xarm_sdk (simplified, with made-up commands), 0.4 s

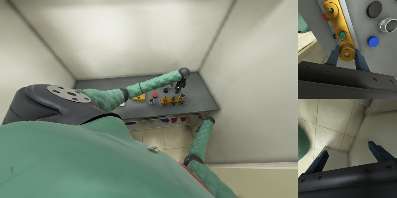R 732 -233 577, 0 0 -100, 95 -30 0, 110. L 749 146 959, 1 -1 -100, 99 12 1, 39. Base. Head 34 55. Camera 124 42 1677, 46 32 -83, 56 -83 0
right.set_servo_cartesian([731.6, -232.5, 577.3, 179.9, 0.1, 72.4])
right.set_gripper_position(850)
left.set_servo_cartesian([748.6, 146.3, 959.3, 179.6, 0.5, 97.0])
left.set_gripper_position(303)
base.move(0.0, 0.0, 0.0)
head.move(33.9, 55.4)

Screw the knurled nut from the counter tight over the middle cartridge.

right.set_servo_cartesian([731.9, -232.6, 576.8, 179.9, 0.1, 72.4])
left.set_servo_cartesian([728.1, 155.5, 917.1, 180.2, 0.3, 103.7])
left.set_gripper_position(227)
base.move(-0.1, 0.1, 0.0)
